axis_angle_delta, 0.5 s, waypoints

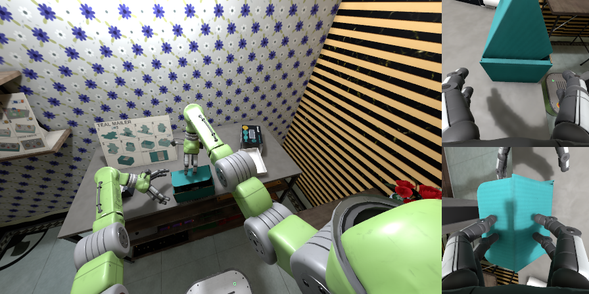R 571 1 1003, -30 24 -92, 95 -3 -31, 63, tips 19 -40 146, 18 40 147, -18 40 147, -18 -40 147. L 579 136 884, -2 -79 -62, -100 1 1, 126, tips 18 85 140, 18 -85 140, -18 -84 140, -18 85 140. Base. Camera 114 -21 1566, 68 -20 -70, -28 -96 0

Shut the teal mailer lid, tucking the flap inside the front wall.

right position: 0.0 -0.1 -0.1; rotation: 0.83 -0.53 -0.17 0.4; gripper: 6.4; thumb: 0.0 0.0 0.0; middle: 0.0 0.0 0.0; ring: 0.0 0.5 0.0
left position: -0.1 -3.0 -1.6; rotation: -0.19 -0.21 -0.96 0.5; thumb: 0.0 -1.5 0.6; index: 0.0 1.3 0.6; middle: 0.0 1.3 0.6; ring: 0.0 -1.3 0.6
base: 0.0 0.0 0.0
